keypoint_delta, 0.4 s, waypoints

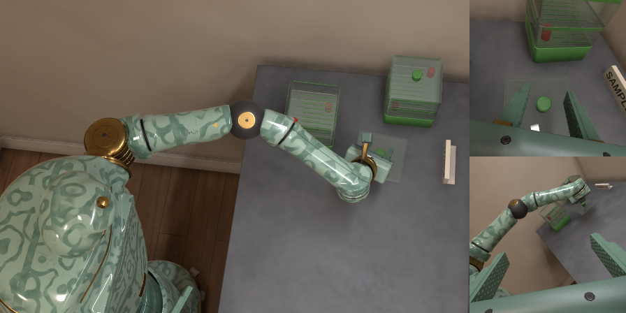R -161 1463 325, 40 25 88, 79 40 -47, 110. L 235 1723 787, 41 60 69, 86 -1 -50, 46. Base. Camera 1801, -7 91 41, 100 8 0

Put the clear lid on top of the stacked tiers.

R499500500501500501501499501 L508550506495501503503501498 B500500500
